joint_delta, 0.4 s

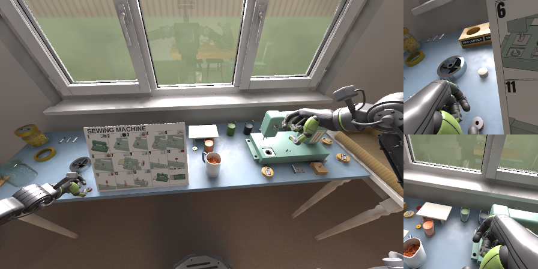R joints 12 65 20 123 -101 84 -132, 417 -326 321, 9 49 -87, 98 -18 0, 25, tips 17 19 106, 16 75 108, 6 43 74, -10 40 66, -21 39 60. L joints 44 78 -78 90 -138 25 -102, 470 484 19, 13 -23 -97, -87 -50 0, 13, tips 17 -27 106, 17 -68 107, 6 -43 75, -10 -40 66, -21 -39 60. Torso joints 422. Base. Camera 104 -9 637, 73 -8 -68, -11 -99 0

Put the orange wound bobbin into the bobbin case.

R497498501501498499499501m500500500r500500499l501500500 L501474474475458486543499t500501499i500500500m500499500r500500500l500500500 T502
